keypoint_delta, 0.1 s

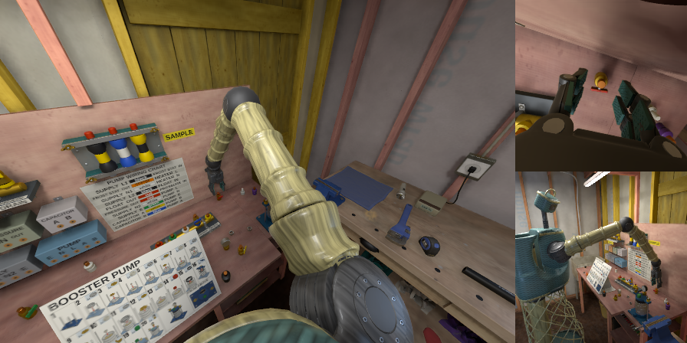R -257 730 831, -6 100 8, 80 -1 60, 56. Base. Head -49 35. Camera 822, 0 58 81, 100 0 0

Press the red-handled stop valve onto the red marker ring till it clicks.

R501517502504500494494499505 B500500500
